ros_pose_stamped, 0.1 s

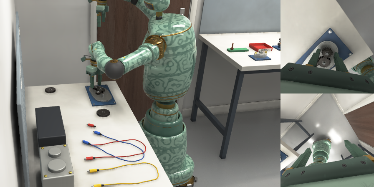R 494 -242 248, 0 0 -100, 0 -100 0, 110. L 394 268 44, 1 1 -100, -52 -85 -1, 45. Base. Camera -62 2043 948, 10 -88 -46, -99 -15 7
right_pose: {position: {x: 0.4935, y: -0.2417, z: 0.2476}, orientation: {x: -1.000, y: 0.000, z: 0.000, w: 0.000}}
right_gripper: {position: 0.1100}
left_pose: {position: {x: 0.3944, y: 0.2679, z: 0.0436}, orientation: {x: -0.963, y: 0.270, z: -0.005, w: 0.005}}
left_gripper: {position: 0.0446}
base: {forward: 0.0000, left: 0.0000, turn_left: 0.000}

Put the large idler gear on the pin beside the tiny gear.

right_pose: {position: {x: 0.4935, y: -0.2419, z: 0.2477}, orientation: {x: -1.000, y: 0.000, z: 0.000, w: 0.000}}
left_pose: {position: {x: 0.4221, y: 0.2758, z: 0.0721}, orientation: {x: -0.963, y: 0.269, z: -0.004, w: 0.004}}
left_gripper: {position: 0.0796}
base: {forward: -0.0001, left: -0.0002, turn_left: 0.000}
